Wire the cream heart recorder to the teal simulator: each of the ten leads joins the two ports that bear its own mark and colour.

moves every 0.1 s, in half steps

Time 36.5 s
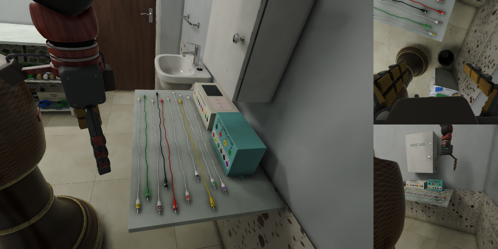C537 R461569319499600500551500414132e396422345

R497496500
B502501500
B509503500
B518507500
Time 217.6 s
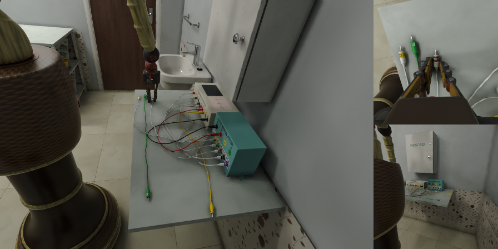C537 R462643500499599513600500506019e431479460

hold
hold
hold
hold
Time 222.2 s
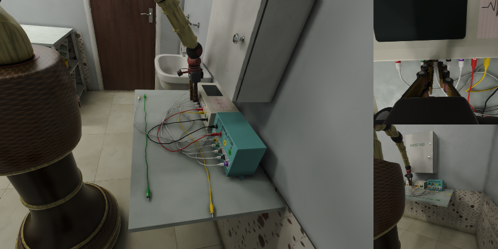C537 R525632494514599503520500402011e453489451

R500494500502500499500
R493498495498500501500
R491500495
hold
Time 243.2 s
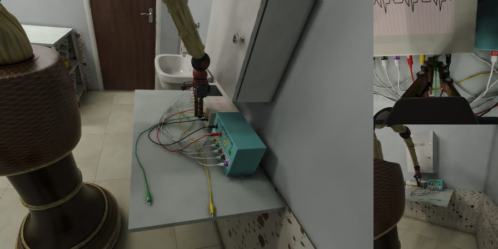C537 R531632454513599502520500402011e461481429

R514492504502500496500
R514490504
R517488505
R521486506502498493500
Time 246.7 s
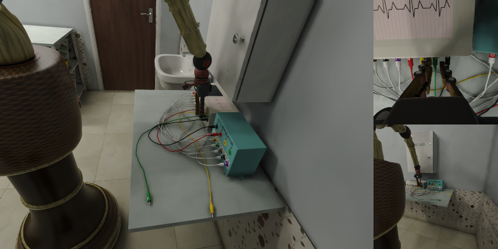C537 R531629454513599502520500402020e461480429

R461428449500518500500
R452430410500534500500
R453434386500544500500
R451444377498548501500
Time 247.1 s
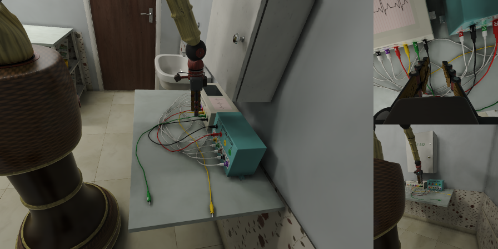C537 R522616437514599500497500400035e455463421

R449458374498552501500
R448472370498554501500
R445486366500554503500
R445492366498554501500
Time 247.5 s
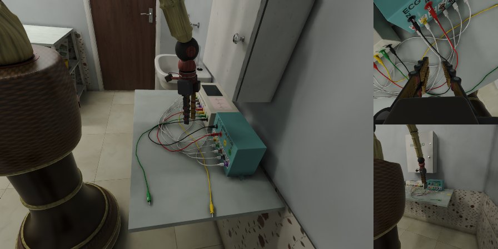C537 R512611411513599495462501408035e451453408

R444498365498554501500
R443500366498554501500
R445504366498554501500
R444510368498554501500
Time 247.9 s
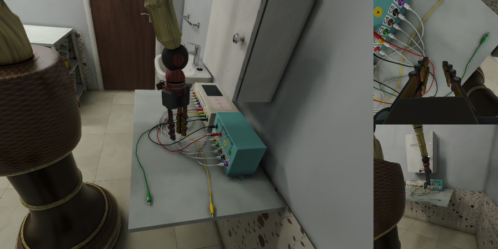C537 R501612384510599491431501428035e448450393

R446526371497552500500
R446542374497550500500
R449550377498550501500
R450550378498548501500
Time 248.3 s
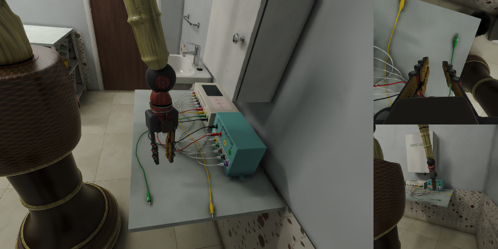C537 R490621359506599489410500456035e446454377

R456544392497544500500
R461538408497536500500
R471526433497528500500
R479518455497518500500
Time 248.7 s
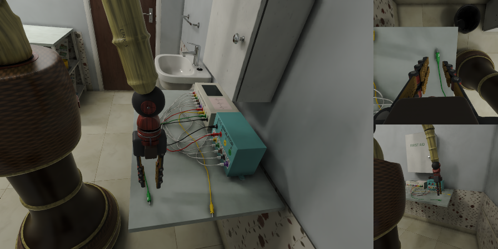C537 R483628343503599487402500478035e445462365

R491506476497510500500
hold
hold
hold
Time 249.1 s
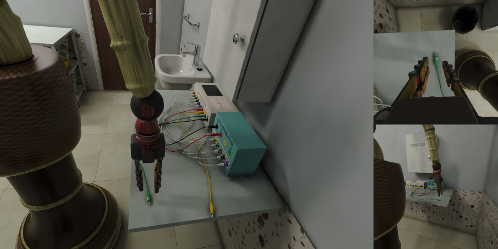C537 R483629341502599487402500481035e444463363

hold
R495514504500496500485
R494530508500492500500
R490546510500488500500
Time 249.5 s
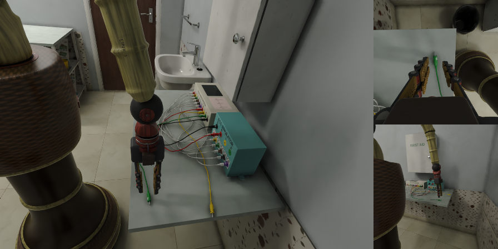C537 R482633342502599487403499477034e445466363

R495546509499488498500
R494542508
R497532503
R497522500
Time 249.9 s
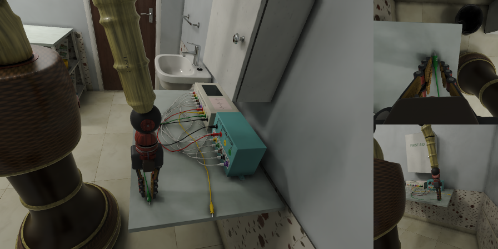C537 R482642343503599486404499473020e447474364

R497516500
hold
R496502501500500500481
hold
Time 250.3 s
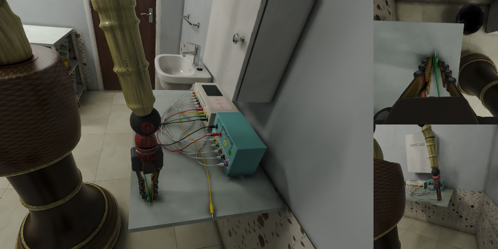C537 R482643343504599487404500473019e447476363

hold
hold
hold
hold
